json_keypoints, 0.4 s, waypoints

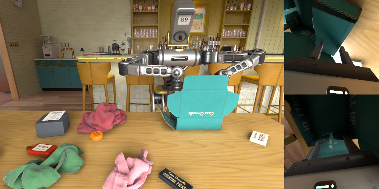R 423 -97 84, 1 0 -100, 100 2 1, 76. L 440 111 86, 47 -33 -82, 3 93 -36, 54. Base. Camera 1191 -316 402, -96 5 -28, 5 100 0
{"right": {"points": [421.8, -97.7, 203.6, 375.6, -98.0, 82.9, 471.2, -96.4, 84.3]}, "left": {"points": [383.6, 150.8, 184.8, 440.6, 145.0, 73.1, 438.4, 76.4, 99.9]}, "base": [0.0, 0.0, 0.000]}

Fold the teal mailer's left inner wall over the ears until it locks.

{"right": {"points": [422.2, -97.8, 192.0, 374.4, -97.9, 71.9, 470.5, -96.5, 72.1]}, "left": {"points": [384.1, 116.6, 173.9, 441.2, 140.3, 65.4, 439.2, 71.9, 71.2]}, "base": [0.0, -0.1, 0.000]}
